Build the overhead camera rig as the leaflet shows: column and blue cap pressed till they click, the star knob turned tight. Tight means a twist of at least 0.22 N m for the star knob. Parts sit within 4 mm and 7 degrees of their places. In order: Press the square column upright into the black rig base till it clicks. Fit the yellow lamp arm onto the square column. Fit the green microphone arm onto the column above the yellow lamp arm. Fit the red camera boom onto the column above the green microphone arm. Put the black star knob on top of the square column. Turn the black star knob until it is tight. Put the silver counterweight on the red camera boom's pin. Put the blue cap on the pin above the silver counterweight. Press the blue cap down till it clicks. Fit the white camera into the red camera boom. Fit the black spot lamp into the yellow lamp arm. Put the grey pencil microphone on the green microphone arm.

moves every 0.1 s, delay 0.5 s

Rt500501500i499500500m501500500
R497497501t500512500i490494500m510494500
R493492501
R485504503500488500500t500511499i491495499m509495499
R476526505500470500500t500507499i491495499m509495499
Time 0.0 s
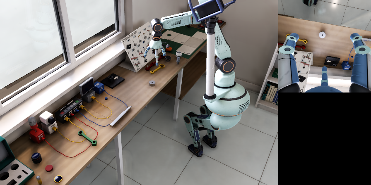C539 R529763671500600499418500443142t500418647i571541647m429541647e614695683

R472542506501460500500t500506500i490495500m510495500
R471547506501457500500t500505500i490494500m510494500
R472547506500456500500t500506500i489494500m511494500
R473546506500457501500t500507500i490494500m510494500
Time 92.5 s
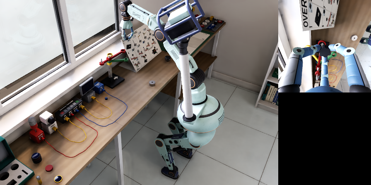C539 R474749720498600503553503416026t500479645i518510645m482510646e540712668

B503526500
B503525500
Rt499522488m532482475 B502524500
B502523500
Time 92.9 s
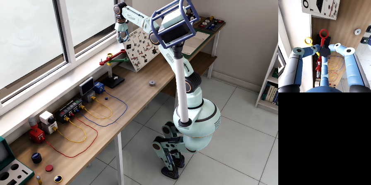C539 R465749709498600503553503416026t500479645i518510645m482510646e532712657

B502522500
B502521500
B502520500
B501518500
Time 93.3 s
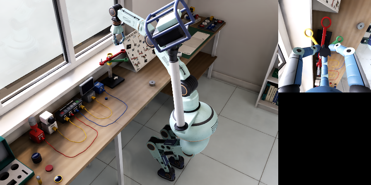C539 R458749701498600503553503416026t500479645i518510645m482510646e524712648

B501517500
B502515500
B502514500
B501513500
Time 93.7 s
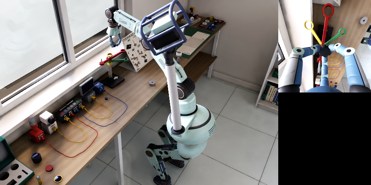C539 R452749693498600503553503416026t500479645i518510645m482510646e518712640

B501512500
B501511500
B501509500
B500507500
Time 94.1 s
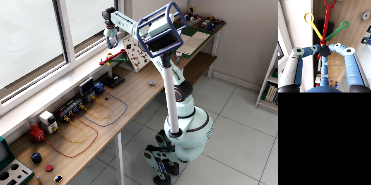C539 R448749688498600503553503416026t500479645i518510645m482510646e513712634

B500506500
B500505500
B501504500
hold
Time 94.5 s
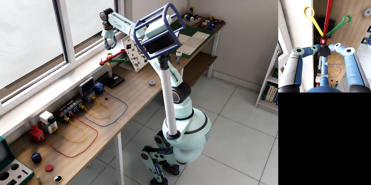C539 R444749684498600503553503416026t500479645i518510645m482510646e510712630

hold
hold
hold
hold
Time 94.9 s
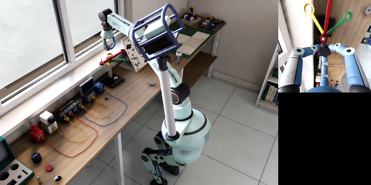C539 R443749681498600503553503416026t500479645i518510645m482510646e508712628

R497507496
R494515493
R493518492
R493518492
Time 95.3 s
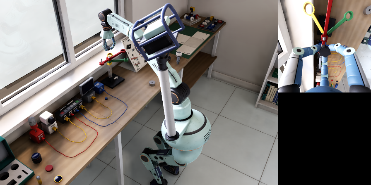C539 R443749682498600503553503416026t500479645i518510645m482510646e508712628

R495513493
R497508496
R499504499
hold
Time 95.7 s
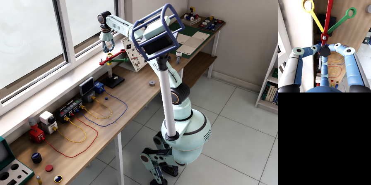C539 R441753679498600503553503415026t500479645i518510645m482510646e508711626

hold
hold
hold
R502500504
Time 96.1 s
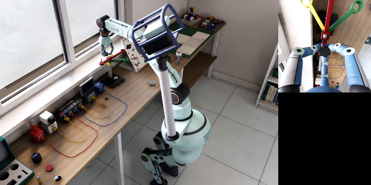C539 R439758677498600503553503415026t500479645i518510645m482510646e509710624

R505500508
R507500513
R508501515499500500500
R506504511
R504506505
R502506501t499522489m532481475
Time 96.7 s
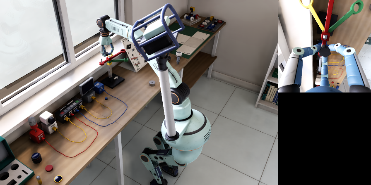C539 R440759678498600503553503415026t500479645i518510645m482510646e509710624

R500504500
hold
hold
R500500500
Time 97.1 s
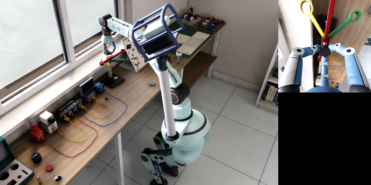C539 R443760683498600502553502415026t500479645i518510645m482510646e509711627

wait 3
R500501501
R500503501
R500504500
R500504500
R500505500
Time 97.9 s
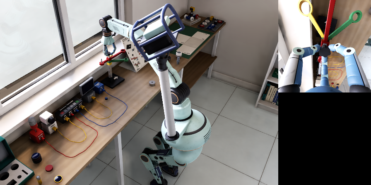C539 R443761683498600502553503415026t500479645i518510645m482510646e510711627

R500505500
R500504500
hold
R500501500
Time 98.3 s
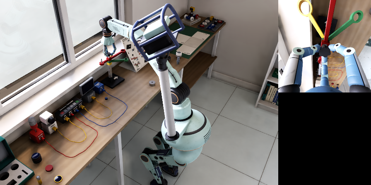C539 R443763684498600502553502415026t500479645i518510645m482510646e510711627

hold
Rt499522489i470486481m533482475
R500500500500502500500
R500500500500511501500
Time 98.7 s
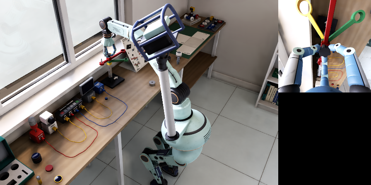C539 R443765684498600502553502415026t500479645i518510645m482510646e510711627

R500500500500523501500
R500500500500538500500
R500500500500550500500
R500500500500556501500
R500500500500557501500
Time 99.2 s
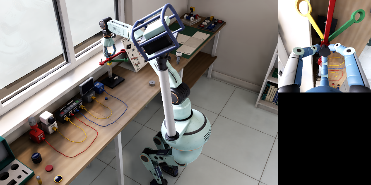C539 R443765684498600502550502414026t500479645i518510645m483510646e510711627

R500500500500556500500
R500500500500556500500
R501500500500556500500
R501500500500557500500
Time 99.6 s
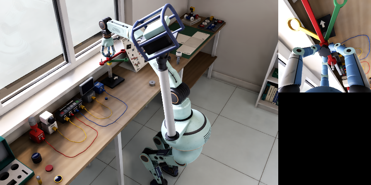C539 R443765684499600502491502400026t500479646i519510645m483511646e510711627

R501500500500557500500
R501500500500556500500
R501500500500556500500
R500500500501556500500
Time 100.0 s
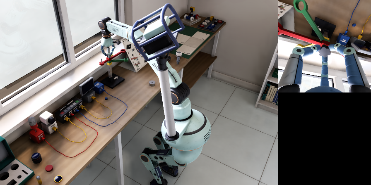C539 R443765684501600502419502441026t500479645i518510645m483511646e508712627

R501500500501556500500t499522489i469488481m531480475
R501500499500557501500
R501500500500557501500
R501500500500557500500
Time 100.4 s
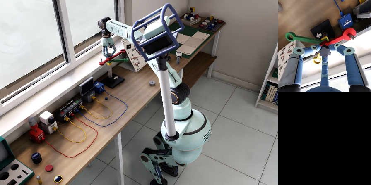C539 R443765684502600500403503524026t500479645i519510645m483511646e507714629

R500500500500556500500
R501500500500557500500
R501500500500556501500
R501500500500556501500
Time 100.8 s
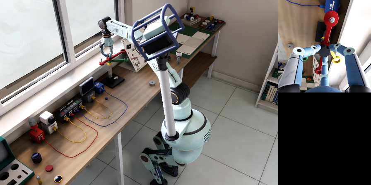C539 R443765683501600498454502589026t500480645i518511646m482511646e508714629

R501500500500556500500
R500500500499557500500
R500500499500557500500
R501500499500557500500
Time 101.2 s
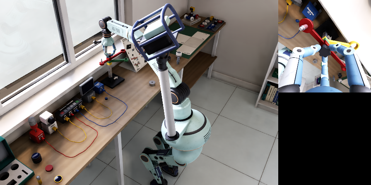C539 R443765684500600498536502593026t500480646i518510645m482510646e508713629

R500500500500556501500
R500500500500552501500
R500500499500532500500
R500500500500512500500
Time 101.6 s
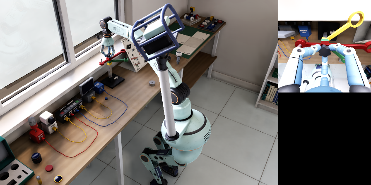C539 R443765684498600498594503534026t500479646i518510645m482510646e509712628

hold
hold
R500500500500498500500t499517492i477490488m526485483
R500500500500497500500t500506498i491496497m510494496
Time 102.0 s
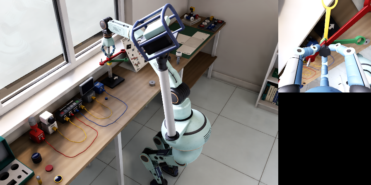C539 R443765684497600501591503458026t500479646i518510645m482510646e510711627

R500500500500494500500t500499500i501500500m499501500
R500501500500488500500t500497500i503501500m498502500
R500501500500470500500t500495500i504502500m497503500
R500501500500451499500t500494500i506503500m495504500
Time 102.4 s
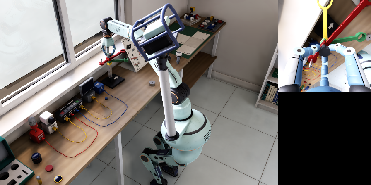C539 R443765684497600501589503454026t500479646i518510645m482510646e510711627

R500500500500443499500t500494500m495504500
R500500500500442500500t500497500m497502500
R500500500500442500500
R500500500500442499500
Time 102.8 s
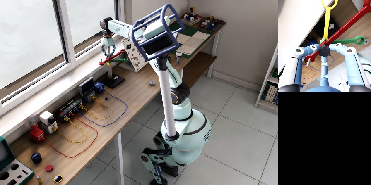C539 R443765684497600501595503469031t500476646i520512646m479511646e510711627

R500500499500442499500
R500500500500441500500
R500500500500442500500
R500500500501442500500
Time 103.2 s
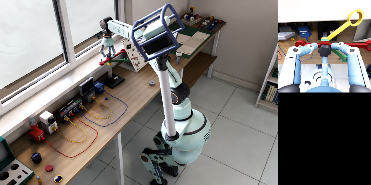C539 R443765684498600499586503551043t500470646i525514646m475515646e510712628

R500500500501441500500
R500500500500441499500
R500500500500442499500
R500500500500442500500
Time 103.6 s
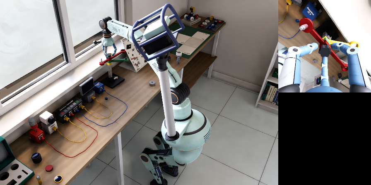C539 R443765684500600498515502599043t500470646i525514646m475515646e509713629

R500500500500441500500
R500500500500442500500
R500500500500442500500
R500499500500442500500
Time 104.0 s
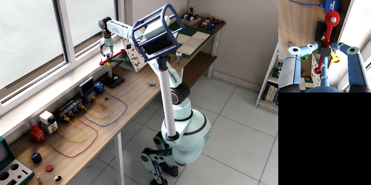C539 R443765684501600499433501575043t500470646i525514646m475515646e508713628

R500500500500442500500
R500500500500441500500
R500500500500442500500
R500500500500442499500
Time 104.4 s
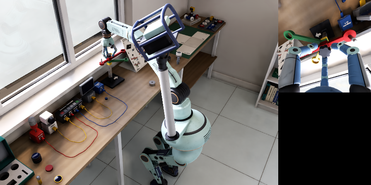C539 R443765684501600500400501496043t500470646i525514646m475515646e508713628

R500500500500442499500
R500500500500442500500
R500500500500442500500
R500500500500446500500
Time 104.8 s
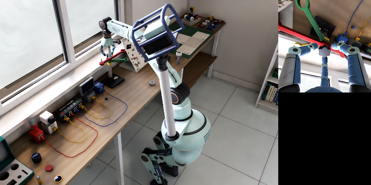C539 R443765684500600500440500420043t500470646i525514646m475515646e509712628

R500500500500466500500
R500500500500488500500
hold
hold
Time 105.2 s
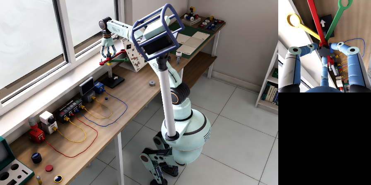C539 R443765684500600500523500403043t500470646i525514646m475515646e509712628

R500500500500501500500t500504500i497498500m504497500
R500500500500503500500
R500500500500506500500t500504500i497498500
R500500500500512500500t500504500i497498500m504498500
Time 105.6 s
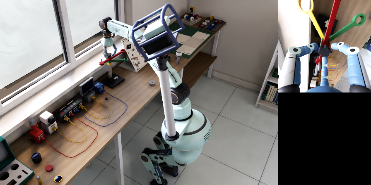C539 R443765683500600500561500421043t500470646i525514646m475515646e509712628

R500500500500531500500t500504500i497498500m504498500
R500500500500549500500t500504500i497498500m504498500
R501500500500557500500t500499500i496499500m504498500
R500500500500558500500t500504498i495498498m506496497
R500500500500558500500t500515494i483491492m517488490
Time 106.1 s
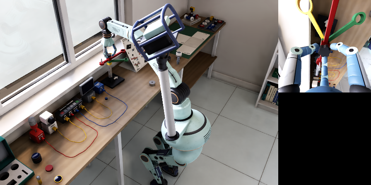C539 R443765683500600500557500418036t500474646i523513646m478512646e509712628

R500500501500558500500t500525488i474485483m527481480
R501500500500558501500t500526486i472484480m530479477
R501499500500558501500m529479478
R501499500500558500500i473483481
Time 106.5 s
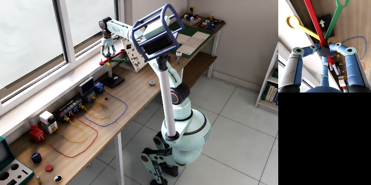C539 R443765683500600500497500400030t500476647i520511646m481512647e509712628

R501499500500559500500m528478478
R501499500500559500500t500524487
R501499500500558501500
R501499500500558501500
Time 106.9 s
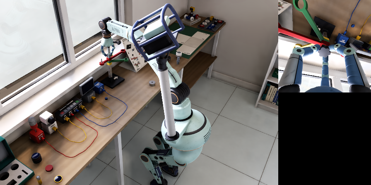C539 R443765683500600500421500439026t500479646i517511645m484513646e509712628

R501499500500558501500
R501499500500558500500
R501499499500558500500m527477478
R501498499500559501500
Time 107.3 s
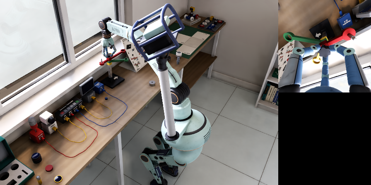C539 R443765684500600500403500523025t500479646i517511645m484513646e509712628

R501498499500559501500
R501498499500558501500
R501498499500558500500
R501498499500558500500
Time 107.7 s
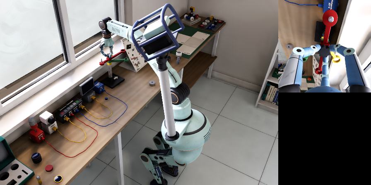C539 R443765684500600500455500589025t500479646i517511645m484513646e509712628

R500498499500558500500
R500498499501559501500i474482481m527476478
R500498499501559501500
R500498499500559500500
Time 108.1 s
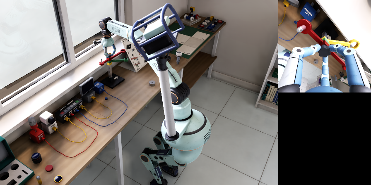C539 R443765684500600500541500591025t500479646i517511645m484512646e509712628

R500498499500554500500
R500498500500533500500
R500498500500512500500
hold
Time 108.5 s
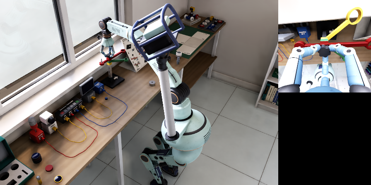C539 R443765684500600500596500526025t500479646i517511645m483512646e509712628

hold
R500498500500498500500t500519491i480487488m522484485
R500498500500497500500t500507497i493495496m508493496
R500498500500494500500t500499500i501500500m499500500
